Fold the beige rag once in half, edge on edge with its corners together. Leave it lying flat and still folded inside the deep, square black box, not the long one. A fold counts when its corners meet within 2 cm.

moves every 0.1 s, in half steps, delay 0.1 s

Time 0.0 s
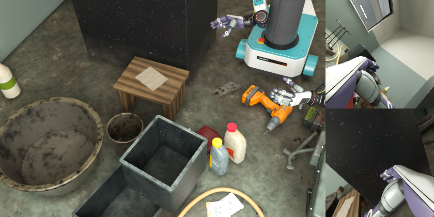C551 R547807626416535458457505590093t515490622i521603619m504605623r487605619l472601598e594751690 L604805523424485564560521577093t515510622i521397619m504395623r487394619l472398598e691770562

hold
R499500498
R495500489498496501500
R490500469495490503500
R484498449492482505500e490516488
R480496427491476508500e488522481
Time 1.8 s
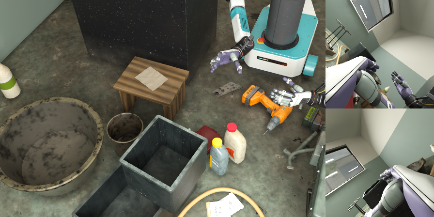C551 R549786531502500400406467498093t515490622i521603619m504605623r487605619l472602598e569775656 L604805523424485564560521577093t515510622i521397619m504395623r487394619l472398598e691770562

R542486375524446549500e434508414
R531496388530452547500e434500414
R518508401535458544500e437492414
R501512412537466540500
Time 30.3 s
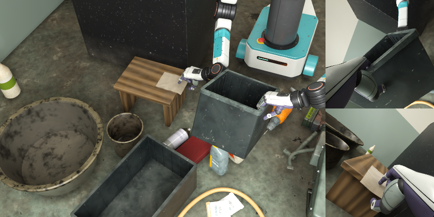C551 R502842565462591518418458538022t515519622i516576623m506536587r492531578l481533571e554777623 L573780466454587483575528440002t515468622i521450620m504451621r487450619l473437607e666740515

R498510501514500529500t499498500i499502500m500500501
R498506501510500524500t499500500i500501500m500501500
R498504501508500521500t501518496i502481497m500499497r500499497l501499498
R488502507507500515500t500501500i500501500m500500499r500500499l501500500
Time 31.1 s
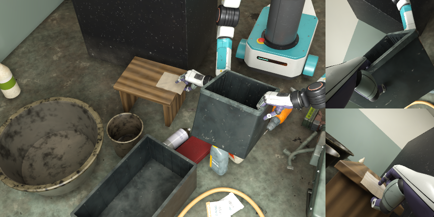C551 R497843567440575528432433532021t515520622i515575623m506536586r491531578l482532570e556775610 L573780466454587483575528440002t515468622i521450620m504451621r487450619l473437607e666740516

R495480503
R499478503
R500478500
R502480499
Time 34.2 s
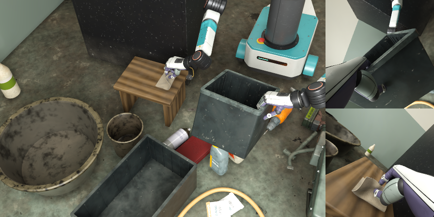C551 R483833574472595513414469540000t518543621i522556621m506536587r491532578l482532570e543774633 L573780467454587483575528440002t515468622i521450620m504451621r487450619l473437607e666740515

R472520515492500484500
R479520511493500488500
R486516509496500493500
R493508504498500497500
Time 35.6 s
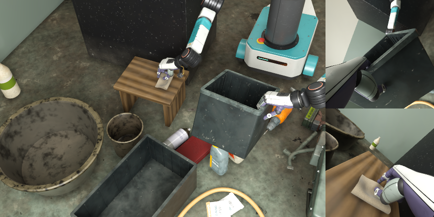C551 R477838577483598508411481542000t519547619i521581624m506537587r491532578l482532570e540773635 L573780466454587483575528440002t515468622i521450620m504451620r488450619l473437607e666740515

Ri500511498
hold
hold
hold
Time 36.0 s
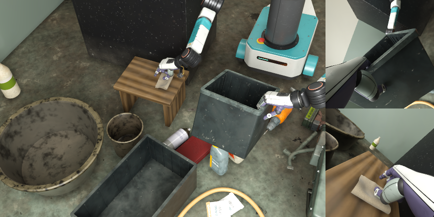C551 R477838577483598508411481542004t520547619i521596621m506537587r491532578l482532570e540773635 L573780466454587483575528440002t515468622i521450620m504451620r488450619l473437607e666740515

hold
R501500502
R501502502 Lr501505498l500503500
R502502503
R500502504
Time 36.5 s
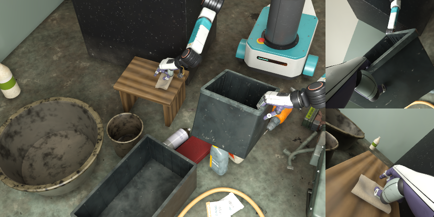C551 R477839577483598508411481542004t520548619i521597621m506537587r491532578l482532570e540773635 L573780466454587483575528440002t515468622i521450620m504451620r488450619l473437607e666740515

R501502506
R503502505
R503502505
R502502503
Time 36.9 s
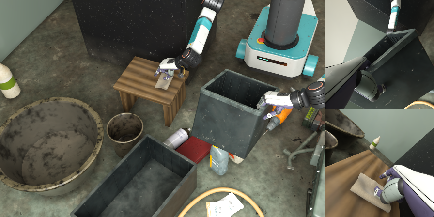C551 R478840578483598508411481542004t520548619i521597621m506537587r491532578l482532570e541773636 L573780466454587483575528440002t515468622i521450620m504451620r488450619l473437607e666740515

hold
hold
R500498496
R497498492
R499502494
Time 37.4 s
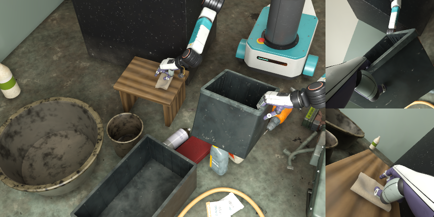C551 R478840578483598508411481542004t520548618i521597621m506537587r491532578l482532570e541773636 L573780466454587483575528440002t515468622i521450620m504451620r488450619l473437607e666740515

R502506496
R510506496
R517504494
R530502488501500502500
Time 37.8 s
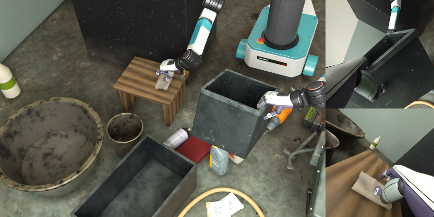C551 R478841576482598508411481542001t520551617i521597621m506537587r491532578l482532570e541773635 L573780466454587483575528440002t515468622i521450620m504451620r488450619l473437607e666740515

R540500482502500503500e514506489
R548500479503500505500
R552500477503500505500
R548500479502500503500
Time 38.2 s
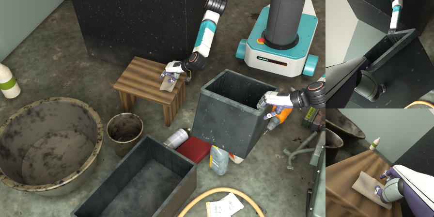C551 R486841573480597509412478541001t520551617i521597621m506537587r491532578l482532570e545775633 L573780466454587483575528440002t515468622i521450620m504451620r488450619l473437607e666740515

R539500483500500504500
R529500486
R521498489501500502500
R511490495
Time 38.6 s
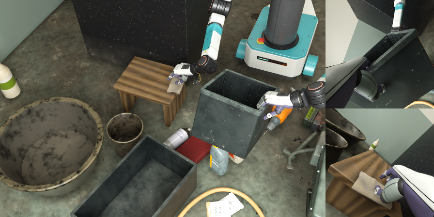C551 R494841569477597510412475541001t520551617i521597621m506537587r491532578l482532570e549776630 L573780467454587483575528440002t515468622i521450620m504451620r488450619l473437607e666740515

R503480498
R502472499500500504500
R503472498501500506500
R504482500502500503500
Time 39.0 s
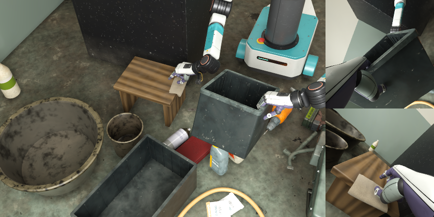C551 R496838568476596511413473541003t520549618i521597621m506537587r491532578l482532570e550776630 L573780466454587483575528440002t515468622i521450620m504451620r488450619l473437607e666740515

R503492501501500502500 Lt506455471l501503500
hold
hold
R513500494503498508500 Ll501505499
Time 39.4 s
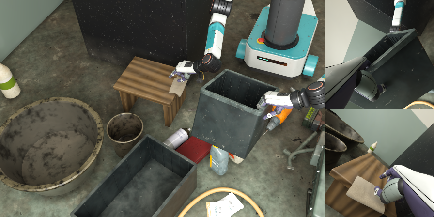C551 R496836568474596512413471541003t520549618i521597621m506537587r491532578l482532570e550776630 L573780466454587483575528440002t515468622i521450620m504452620r488451619l473437608e666740515

R526502489508496516500
R535506485511494521500
R537508484510492524500e516502476 Li499508496l500501500
R535510488510492527500
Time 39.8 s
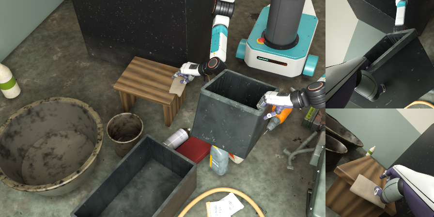C551 R500836566464592516416461537003t520549618i521597621m506537587r491532578l482532570e553777627 L573780466454587483575528440002t516468622i521450620m504452620r488451619l474439607e666740515

R531514490510492527500
R525520491509492525500
R520524494509492525500
R511528498510492527500 Li498507497r500504498
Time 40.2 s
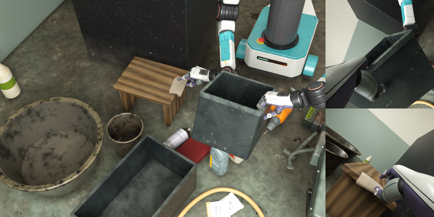C551 R506840564446581520423442528003t520549618i521597621m506537587r491532578l482532570e557777621 L573780466454587483575528440002t516467622i522450619m504452620r488451619l474437607e666740515

R504530500508492528500
R498528501506494525500
R493526504506496520500
R484518508506498513500
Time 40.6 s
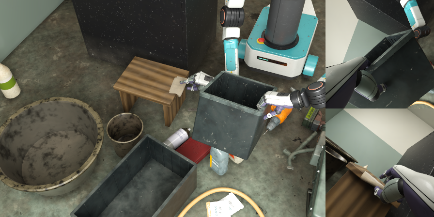C551 R507846564429567521436426520003t520549618i521597621m506537587r491532578l482532570e562776608 L573780466454587483575528440002t516467622i520449619m504452620r487451619l473437607e666740515

R478508509504498507500
R476502510501500502500
R479498508
R485490507
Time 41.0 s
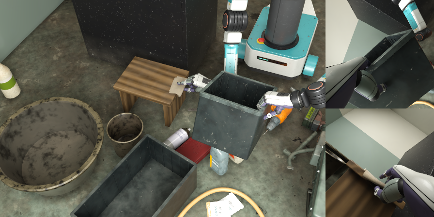C551 R503848565424562522441421517003t520549618i521597621m506537587r491532578l482532570e562772597 L573780466454587483575528440002t516467622i520449619m504452620r487451619l473437607e666740515

R493482504498500497500 Lt504456471i501508497l500503500
R497478502497500495500
R499476503499500494500
R498476501499500494500 Ll501505499
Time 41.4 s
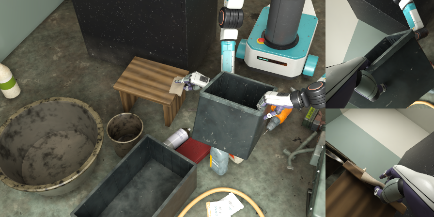C551 R501846566426564521439423518003t520549618i521597621m506537587r491532578l482532570e559775607 L573780466454587483575528440002t516467622i521450619m504452620r487451619l473437608e666740515

R498478501499500494500
R498486501
Ll500501500
hold
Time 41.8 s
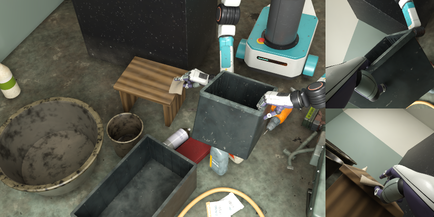C551 R500842566429567521435426518003t520549618i521597621m506537587r491532578l482532570e557777615 L573780466454587483575528440002t516467622i522450620m504452620r487451619l473439607e666740515

hold
Ri500495501
R501496502i500486503
Ri501487502
Ri502481501
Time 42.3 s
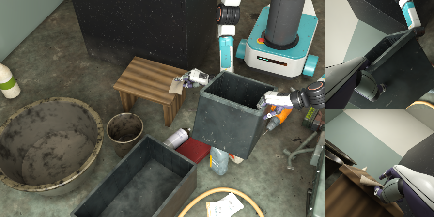C551 R500842566429567521436426518000t520549618i521591622m506537587r491532578l482532570e557777615 L573780466454587483575528440002t516467622i522450620m504452620r487451619l473438607e666740515

Ri501481500
Ri500482499
Ri499483498
Ri499483496
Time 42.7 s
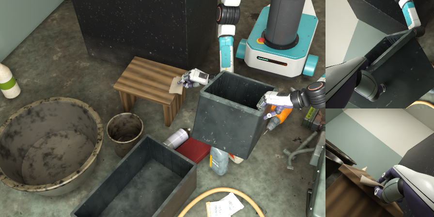C551 R500842566429567521436426518000t520548618i522568623m506537587r491532578l482532570e557777615 L573780466454587483575528440002t516467622i522450620m504452620r487451619l473438607e666740515

Ri498483495
Ri499486496
R500498500i499486495 Lt503456471l502503500
Ri500488496
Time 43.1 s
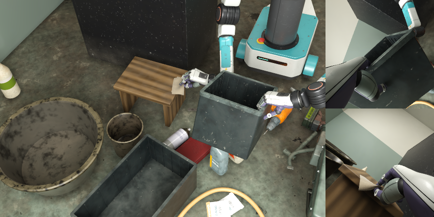C551 R500842566429567521436426518000t519544620i521559622m506536587r491532578l482532570e557777615 L573780466454587483575528440002t516467622i522450620m504452620r487451619l473438607e666740515

R500496500499500498500
R498492501497500495500i499488496 Ll501507499
R497486502497500492500
R495478503497500488500
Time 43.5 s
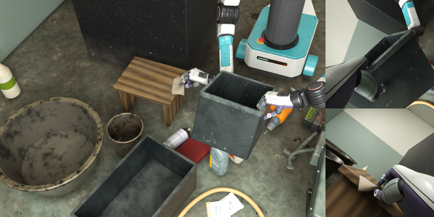C551 R500841566431569520434428519000t519543620i522558622m506536587r491532578l482532570e556777616 L573780466454587483575528440002t516467622i522450620m504452620r488452619l473439608e666740515

R493470504494500483500
R492462503492500479500
R491452501492500476500
R490438499491498470500e467492553
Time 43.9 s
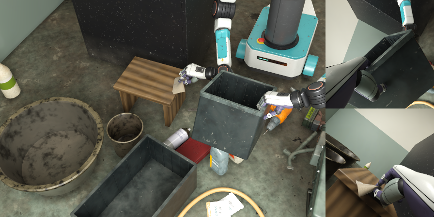C551 R499835567441579517424439522000t519543620i522558622m506536587r491532578l482532570e553777626 L573780466454587483575528440002t516467622i522450620m504452620r488452619l473441607e666740515

R489424497490494466500
R492408491491490468500
R496398482494488471500
R500394474497488476500e467488504 L502490503
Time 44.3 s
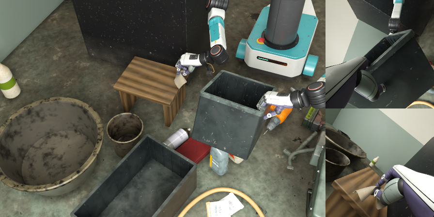C551 R498818565461592509411460521000t519543620i522558622m506536587r491532578l482532570e546775637 L573780467454587483575528440002t516467622i522450620m504452620r488452619l473441607e666740515

R504394469498488482500e472490485 L501492506505500508500
R507396462500486488500e501502468 L501492506507498507500
R513400457499484491500e531514452 L503492508508498505500
R518402453497484495500e530512443 L503492508508498505500
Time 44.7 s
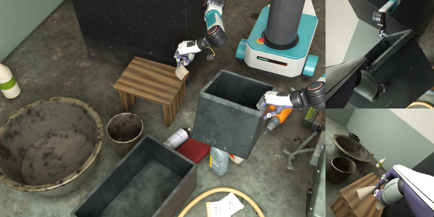C551 R500796557473596505405472511000t519543621i522557622m506536587r491532578l482532570e542774634 L573781467454588484575528441002t516467622i522450620m504452620r488452619l473441607e666740516

R520404452496482498500 L501492509506496506500
R522408448494478499500 L501492509507496507500
R525410446492476498500 L503492508509498506500
R529414441488476496500 L503494508508498505500
